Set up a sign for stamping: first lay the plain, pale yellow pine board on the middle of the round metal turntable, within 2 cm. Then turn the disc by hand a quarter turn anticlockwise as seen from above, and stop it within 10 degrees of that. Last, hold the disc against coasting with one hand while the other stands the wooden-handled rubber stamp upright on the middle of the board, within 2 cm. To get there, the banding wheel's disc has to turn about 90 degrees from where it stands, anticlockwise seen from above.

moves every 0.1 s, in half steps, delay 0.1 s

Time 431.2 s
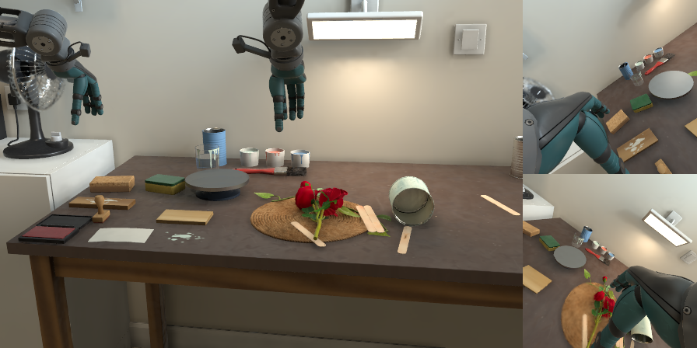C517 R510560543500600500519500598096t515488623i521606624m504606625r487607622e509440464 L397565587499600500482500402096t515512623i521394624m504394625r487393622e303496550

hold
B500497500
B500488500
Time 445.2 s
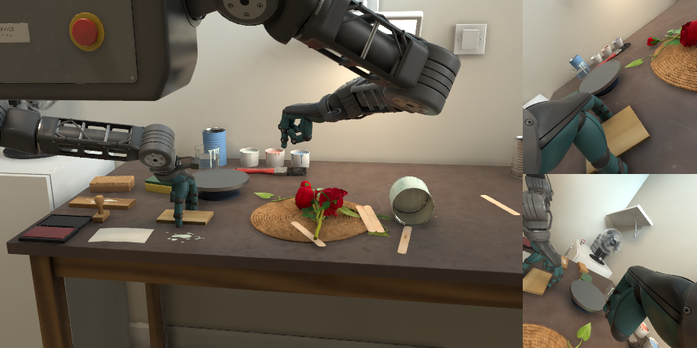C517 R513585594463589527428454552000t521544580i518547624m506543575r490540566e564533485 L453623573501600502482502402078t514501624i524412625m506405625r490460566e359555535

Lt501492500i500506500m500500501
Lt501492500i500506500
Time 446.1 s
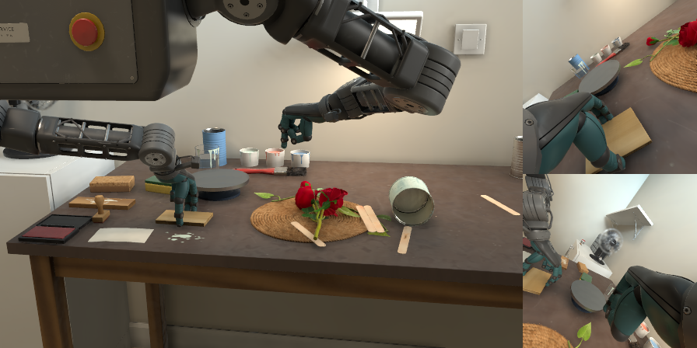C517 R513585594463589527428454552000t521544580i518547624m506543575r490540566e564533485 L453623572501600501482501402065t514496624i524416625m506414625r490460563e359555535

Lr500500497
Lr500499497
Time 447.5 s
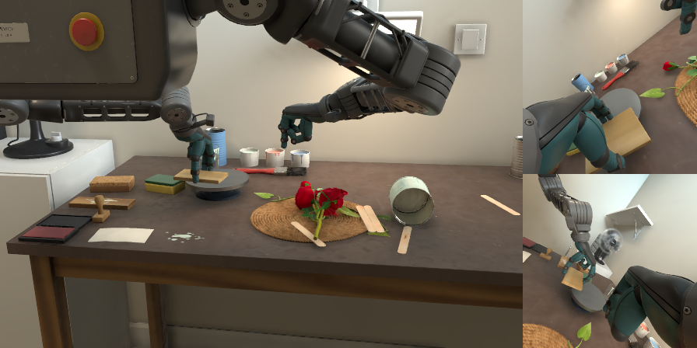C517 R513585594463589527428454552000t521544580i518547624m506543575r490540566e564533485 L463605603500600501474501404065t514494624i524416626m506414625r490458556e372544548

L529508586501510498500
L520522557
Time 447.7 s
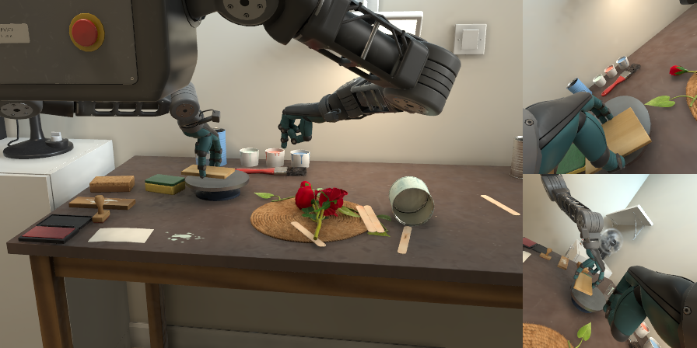C517 R513585594463589527428454552000t521544580i518547624m506543575r490540566e564533485 L466605613500600501470501405065t514494624i524416626m506414625r490458556e379541550

L509532526501504498500
L502524507
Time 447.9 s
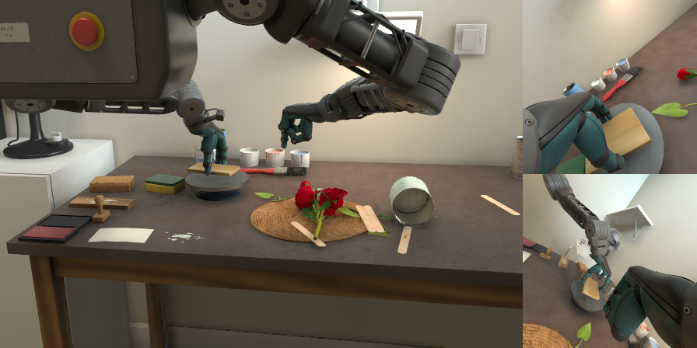C517 R513585594463589527428454552000t521544580i518547624m506543575r490540566e564533485 L468607618500600501469501405065t514494624i524416626m506414625r490458556e381540550

hold
hold
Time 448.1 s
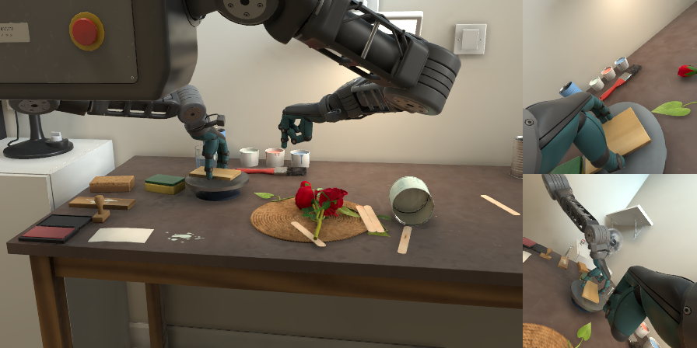C517 R513585593463589527428455552000t521544580i518547624m506543575r490540566e564533485 L468610618500600501468501405065t514494624i524416626m506414625r490458556e383541550

hold
L500502497
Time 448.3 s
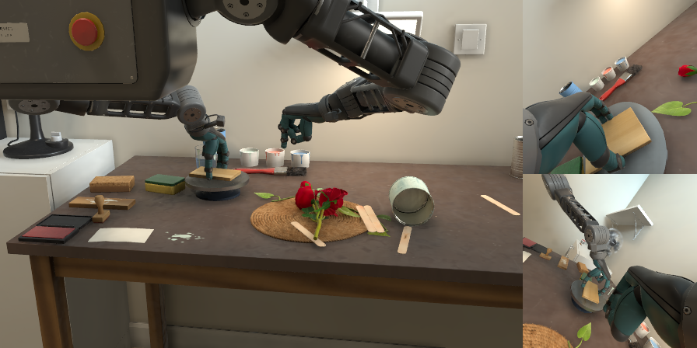C517 R513585594463589527428454552000t521544580i518547624m506543575r490540566e564533485 L468610619501600502468502405065t514494624i524416626m506414625r490458556e383541550

L501506498
L501508498
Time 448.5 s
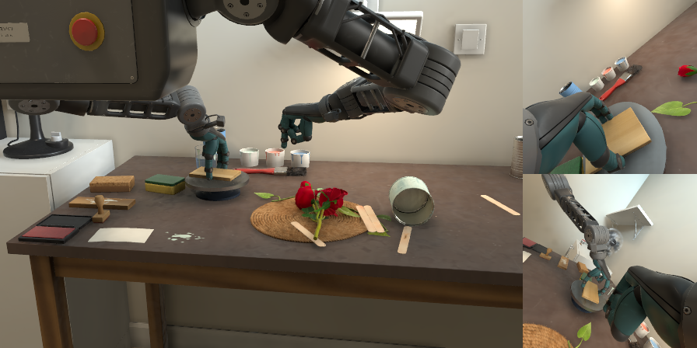C517 R513585594463589527428454552000t521544580i518547624m506543575r490540566e564533485 L468610618501600502468502405065t514494624i524416626m506414625r490458556e383541550

L503510500
L500512500
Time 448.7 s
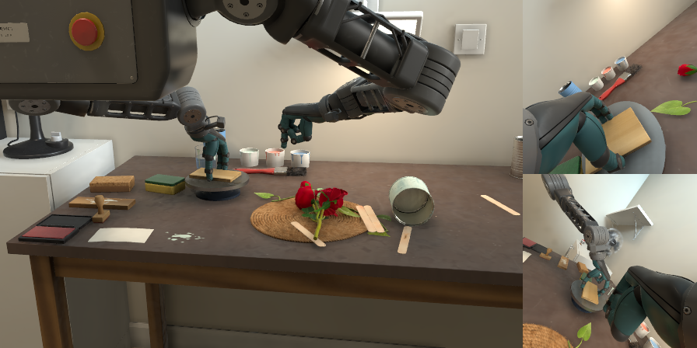C517 R513585594463589527428454552000t521544580i518547624m506543575r490540566e564533485 L468611618501600502468502405065t514494624i524416626m506414625r490458556e383541549

L500510500
L500500500
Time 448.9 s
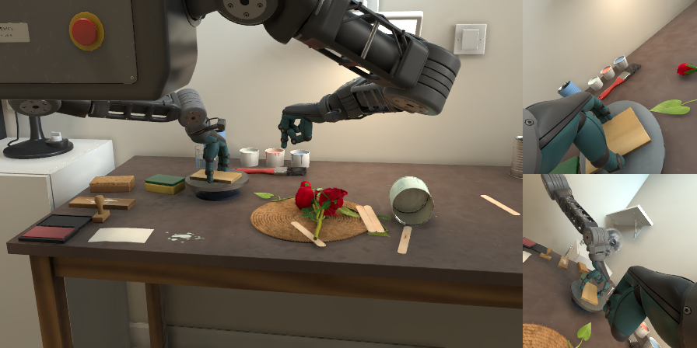C517 R513585594463589527428454552000t521544580i518547624m506543575r490540566e564533485 L469612618501600502467502405065t514495624i524416625m506414625r490458556e384542549

hold
hold
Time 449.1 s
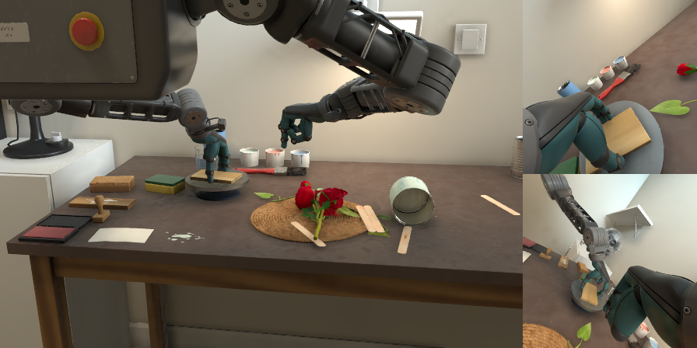C517 R513585594463589527428454552000t521544580i518547624m506543575r490540566e564533485 L469612618501600501468501405065t514495624i524416625m506414625r490458556e384542549

hold
hold
hold
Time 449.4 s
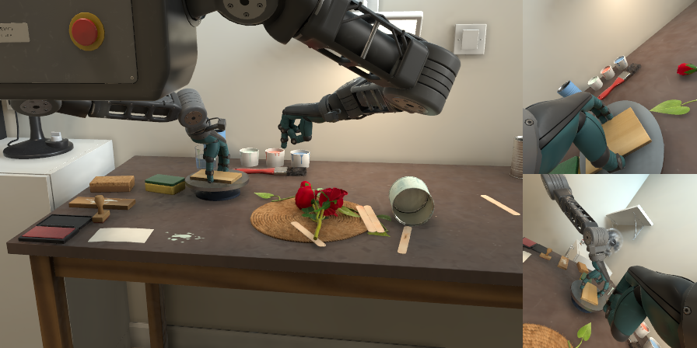C517 R513585594463589527428454552000t521544580i518547624m506543575r490540566e564533485 L469612618501600502468502405065t514495624i524416625m506414625r490458556e384542549

Lt503480499i499513499m500504500r500499500
L498500499t501493500i500505500m500502500
Lt500501500i500499500m500499500r500501500
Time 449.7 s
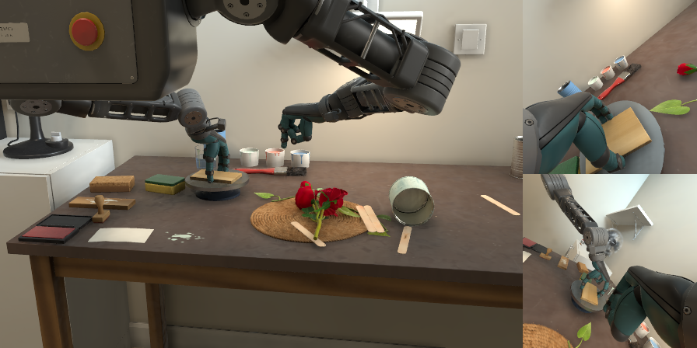C517 R513585594463589527428454552000t521544580i518547624m506543575r490540566e564533485 L469612618501600502468502405065t515495624i524415625m506414625r490457556e384542549

Lt500503500i500497500m500497500r500501500
Lt500505500i500495500m500495500
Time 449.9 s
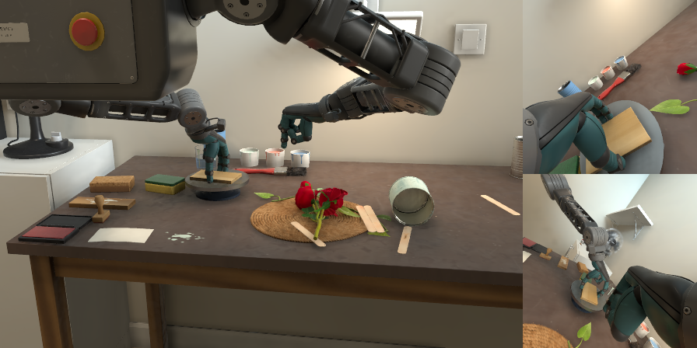C517 R513585594463589527428454552000t521544580i518547624m506543575r490540566e564533485 L469612618501600502468502405068t514496624i524414626m506413625r490458556e384542549

Lt500506500i500491500m500493500r500501504
Lt500504500i500493500r500501505
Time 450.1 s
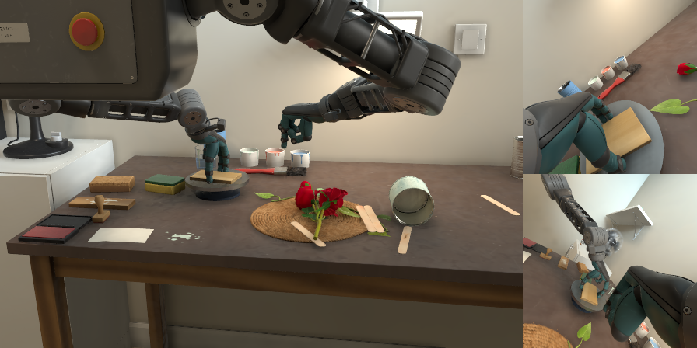C517 R513585594463589527428454552000t521544580i518547624m506543575r490540566e564533485 L469612618501600502468502405076t514500624i524409626m506409625r490458557e384542549

Lt500501500r500500506
Lr500501506
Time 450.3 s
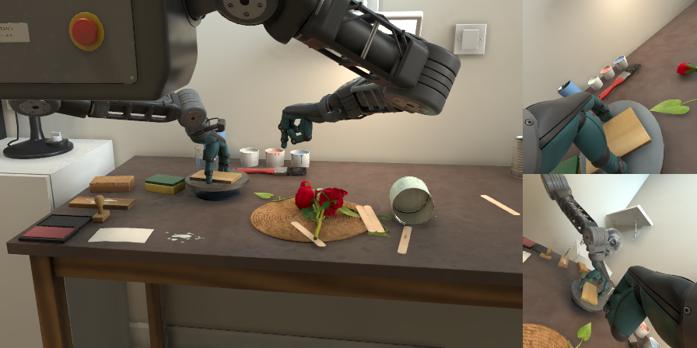C517 R513585594463589527428454552000t521544580i518547624m506543575r490540566e564533485 L469612618501600502468502405081t514502624i524406626m506406625r490459560e384542549

hold
L499500502499498502500r500501503
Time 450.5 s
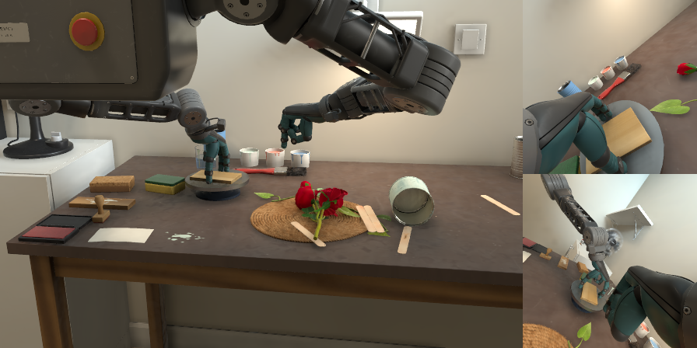C517 R513585594463589527428454552000t521544580i518547624m506543575r490540566e564533485 L469612618501600502468502405081t514502624i524406626m506406625r490459564e384542549

hold
L502500501500500500500
